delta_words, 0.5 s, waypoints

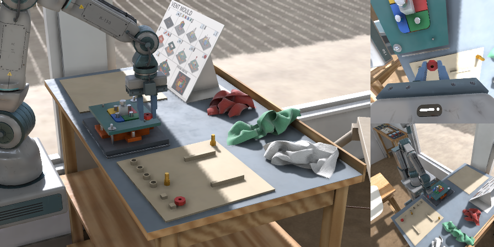R -111 705 1548, 1 100 -1, 94 0 33, 26. Base. Camera 1674, 0 43 90, 100 0 0

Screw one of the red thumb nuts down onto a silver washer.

R left 102 up 30 away 5 ccw 15 tipleft 1 close 10 B500500500
